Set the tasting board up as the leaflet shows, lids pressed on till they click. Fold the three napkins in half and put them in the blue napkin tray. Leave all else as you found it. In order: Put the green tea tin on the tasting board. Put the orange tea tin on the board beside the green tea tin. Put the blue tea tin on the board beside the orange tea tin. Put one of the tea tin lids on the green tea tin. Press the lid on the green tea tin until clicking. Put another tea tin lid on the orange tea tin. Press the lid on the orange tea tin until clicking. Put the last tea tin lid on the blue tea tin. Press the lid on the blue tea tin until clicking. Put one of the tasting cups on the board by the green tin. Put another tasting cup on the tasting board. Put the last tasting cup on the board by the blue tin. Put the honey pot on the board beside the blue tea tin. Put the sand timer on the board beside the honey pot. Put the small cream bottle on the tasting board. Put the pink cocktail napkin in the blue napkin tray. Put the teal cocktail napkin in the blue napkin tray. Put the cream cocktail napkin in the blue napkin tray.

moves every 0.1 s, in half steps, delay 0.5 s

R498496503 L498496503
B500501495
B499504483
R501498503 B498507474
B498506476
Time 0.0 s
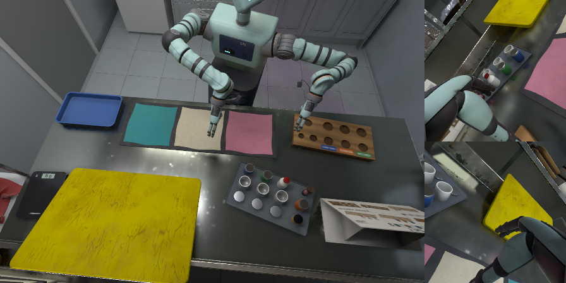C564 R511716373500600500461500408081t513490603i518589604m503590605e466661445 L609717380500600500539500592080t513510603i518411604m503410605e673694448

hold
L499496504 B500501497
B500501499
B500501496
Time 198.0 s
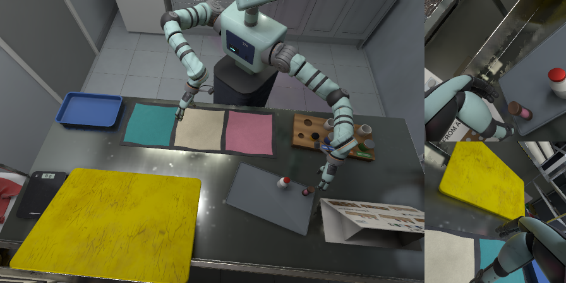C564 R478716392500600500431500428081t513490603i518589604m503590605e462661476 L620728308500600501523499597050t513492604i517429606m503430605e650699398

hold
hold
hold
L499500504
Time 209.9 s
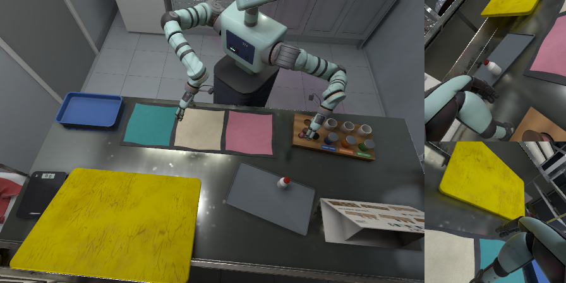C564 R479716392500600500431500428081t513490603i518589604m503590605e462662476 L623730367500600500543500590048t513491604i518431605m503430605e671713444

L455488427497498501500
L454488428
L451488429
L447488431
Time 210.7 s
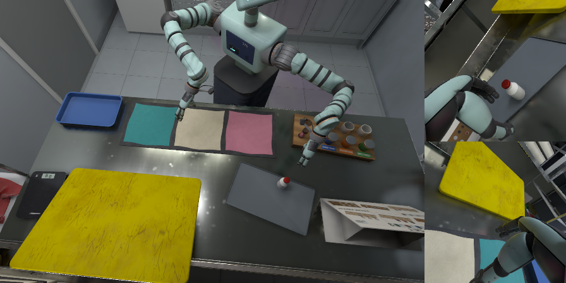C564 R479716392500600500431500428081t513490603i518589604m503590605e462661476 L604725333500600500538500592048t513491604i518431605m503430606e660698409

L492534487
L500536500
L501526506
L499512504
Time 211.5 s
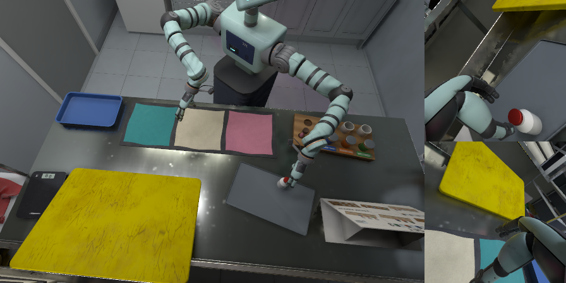C564 R479716392500600500431500428081t513490603i518589604m503590605e462661476 L593733316500600499538501592048t513491604i518431605m503430606e648689396

L502504504
L502508504
L499512504
L499518504501500498500
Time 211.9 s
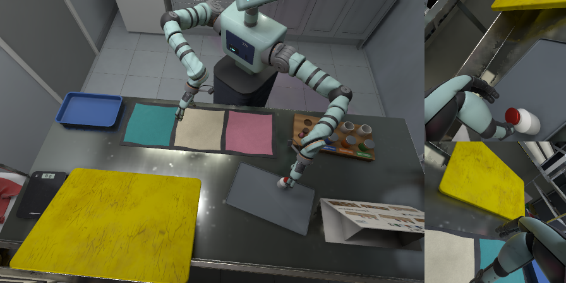C564 R478716392500600500431500428081t513490603i518589604m503590605e462661476 L592733316500600499538501592048t513491604i518431605m503430606e648690396

L501522506
L502520504
L502514504
L502508504
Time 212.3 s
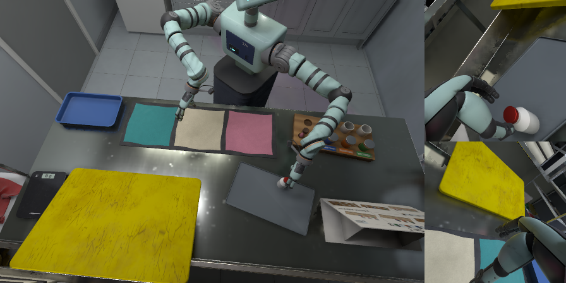C564 R479716392500600500431500428081t513490603i518589604m503590605e462661476 L593736316500600499538501592048t513491604i518431605m503430606e648691396

L501504506
L499500504
hold
hold
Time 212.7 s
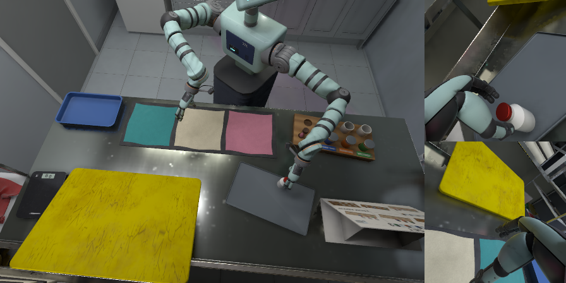C564 R479716392500600500431500428081t513490603i518589604m503590605e462661476 L593741316500600500538500592048t513491604i518431605m503430606e648694395

hold
Lt500494500i500505500m500505500
hold
Li500505500m500505500
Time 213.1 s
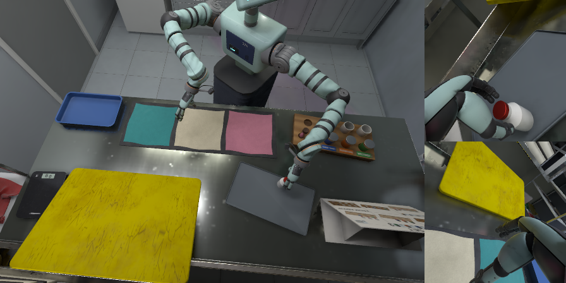C564 R479716392500600500431500428081t513490603i518589604m503590605e462661476 L593742316500600500538500592048t513491604i518431605m503430606e648694395

Lt500496500i500505500m500506500
Lt500496500i500505500m500506500
Li500505500m500506500
Lt500496500i500505500m500506500
Li500505500m500506500
Lt500496500i500505500m500506500
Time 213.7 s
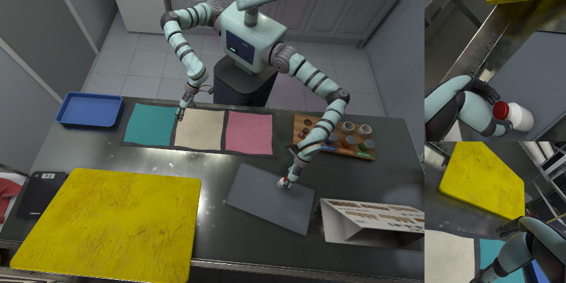C564 R479716392500600500431500428081t513490603i518589604m503590605e462661476 L593742316500600500538500592037t513486604i518436605m503436606e648694395

Lt500501500i500501500m500501499
Lt500494499i500503499m500502499
Lt501487497i500507498m500503498
Lt501483496i500510497m500505498
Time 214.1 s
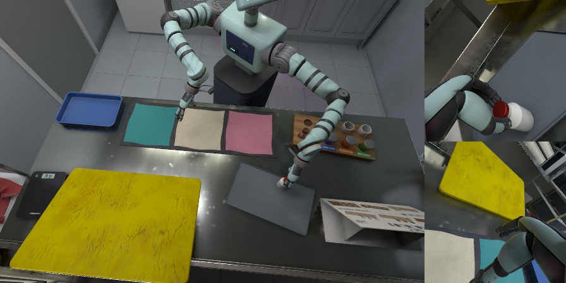C564 R479716392500600500431500428081t513490603i518589604m503590605e462661476 L593742316500600500538500592026t513482604i518442605m503443606e648694395

hold
Lt501484496i499511497m501506498
hold
hold
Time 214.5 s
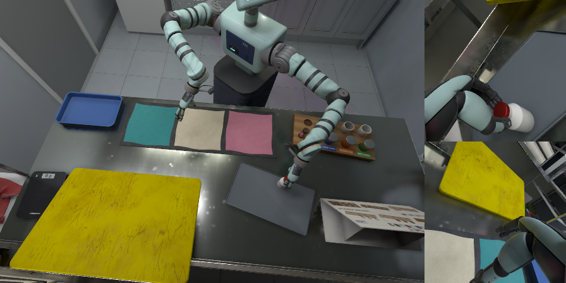C564 R479716392500600500431500428081t513490603i518589604m503590605e462661476 L593742316500600500538500592024t513481604i518444605m503445605e648694395

hold
hold
hold
L501484503
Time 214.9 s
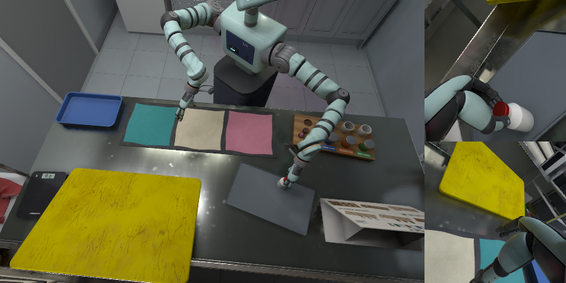C564 R479716392500600500431500428081t513490603i518589604m503590605e462661476 L593742316500600500538500592022t513480604i518445605m504446605e648694395

L501470503
L501454506
L505444511
L516444523500504500500
L527450535500506500500
L539460550500508500500
L549470559500510500500
